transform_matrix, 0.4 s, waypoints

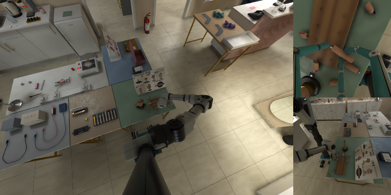R 352 -305 50, 20 -5 -98, -95 23 -20, 37, tips 0 -47 199, 12 6 199, -14 5 200. Base. Camera 29 -31 1240, 38 -13 -92, -34 -94 0
matrix: -0.239 -0.951 0.197 0.352 -0.971 0.233 -0.052 -0.305 0.004 -0.204 -0.979 0.050; gripper: 0.037; thumb: 0.000 -0.047 0.199; index: 0.012 0.006 0.199; middle: -0.014 0.005 0.200
base: 0.000 0.000 0.000

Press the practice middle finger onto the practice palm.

matrix: -0.266 -0.915 0.304 0.476 -0.964 0.245 -0.104 -0.253 0.021 -0.321 -0.947 0.166; gripper: 0.022; index: -0.001 0.004 0.195; middle: -0.001 0.003 0.196
